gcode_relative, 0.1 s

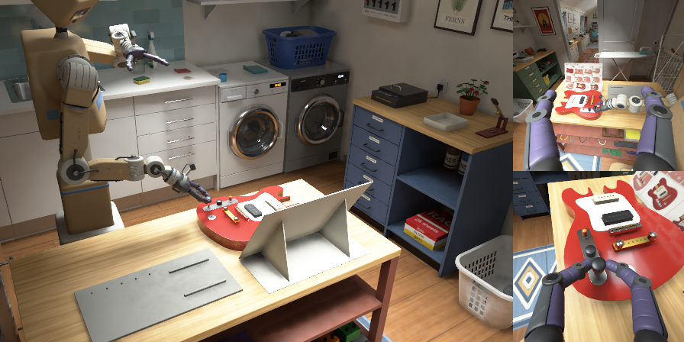R 404 -377 90, 76 -20 -62, -25 -97 1, 16, tips 0 -16 146, 0 17 146. L 295 -59 524, 21 -95 -21, -98 -21 0, 126, tips 0 75 146, 0 -74 147. Base. Camera -118 -1797 979, 40 79 -46, 90 -44 3

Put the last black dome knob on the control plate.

T1 G91 G1 X0.0 Y0.0 Z0.0 A0.0 B0.0 C0.0 S1.6
